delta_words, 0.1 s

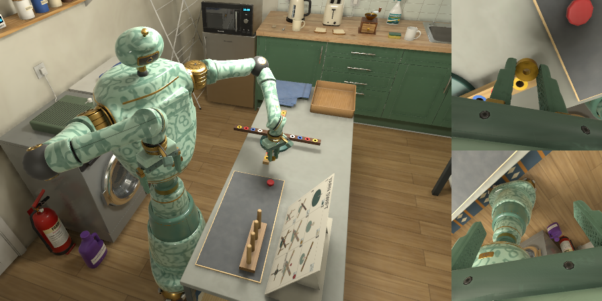R -215 685 678, 0 100 0, -69 0 -72, 110. L 196 1021 1134, 0 100 1, -86 1 -51, 27. Base. Camera 1127, -2 65 76, 100 3 0

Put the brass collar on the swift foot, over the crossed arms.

R right 0 L right 15 up 8 away 56 ccw 8 close 27 B500500500
